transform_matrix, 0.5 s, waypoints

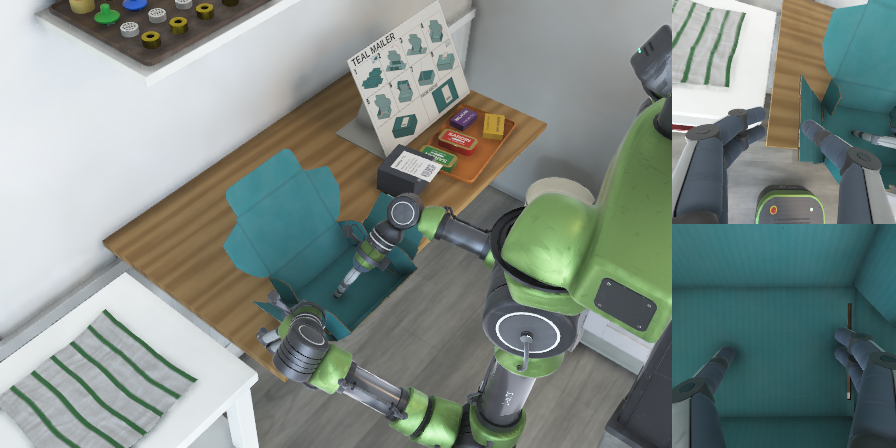R 581 -37 901, 38 0 -92, 8 -100 3, 111, tips 0 -65 146, 12 63 147, -12 64 146. L 540 258 1041, 68 -10 -73, 0 -99 14, 40, tips 0 29 146, 12 -28 146, -12 -28 146. Base. Camera -121 861 2221, 45 -54 -71, -76 -65 0
right matrix: 0.921 0.076 0.382 0.581 0.083 -0.997 -0.001 -0.037 0.380 0.032 -0.924 0.901; gripper: 0.111; thumb: 0.000 -0.065 0.146; index: 0.012 0.063 0.147; middle: -0.012 0.064 0.146
left matrix: 0.733 0.005 0.680 0.540 0.102 -0.989 -0.103 0.258 0.672 0.144 -0.726 1.041; gripper: 0.040; thumb: 0.000 0.029 0.146; index: 0.012 -0.028 0.146; middle: -0.012 -0.028 0.146
base: 0.000 0.000 0.000

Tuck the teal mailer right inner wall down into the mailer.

right matrix: 0.935 -0.040 0.351 0.652 -0.025 -0.999 -0.048 -0.026 0.353 0.036 -0.935 0.901; gripper: 0.112; thumb: 0.000 -0.065 0.145; index: 0.012 0.064 0.147; middle: -0.012 0.064 0.147
left matrix: 0.869 0.045 0.493 0.595 0.066 -0.997 -0.026 0.204 0.491 0.055 -0.869 1.042; thumb: 0.000 0.030 0.145
